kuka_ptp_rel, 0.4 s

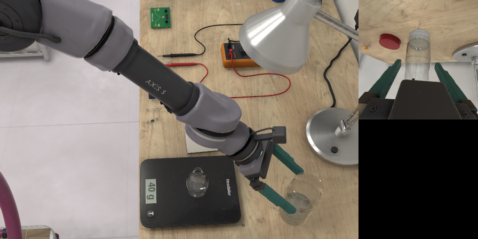R joints 88 57 -8 79 -100 11 -67, 118 -949 103, -28 -69 -67, 93 -37 0, 80. Camera -262 -700 901, 58 -3 -82, -5 -100 0

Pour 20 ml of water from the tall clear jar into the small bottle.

PTP_REL {A1 1.68, A2 5.95, A3 1.02, A4 -7.25, A5 6.20, A6 -0.10, A7 -6.91}
